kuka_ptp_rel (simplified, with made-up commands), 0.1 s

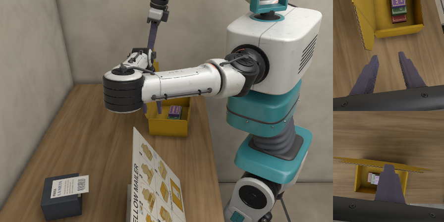R joints 116 14 -100 79 -72 81 -142, 527 -5 340, 21 11 -97, 45 -89 0, 0. L joints 108 64 -113 128 94 -60 -1, 387 180 188, 14 -32 -94, -89 -46 2, 44. Torso joints 398. Base. Camera -228 943 804, 49 -68 -54, -82 -57 -3

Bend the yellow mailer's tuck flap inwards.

R: PTP_REL {A1 -0.04, A2 -0.13, A3 -0.01, A4 0.04, A5 -0.07, A6 -0.06, A7 0.16}
L: PTP_REL {A1 -0.30, A2 0.32, A3 0.72, A4 -2.42, A5 1.81, A6 -0.23, A7 -3.05}
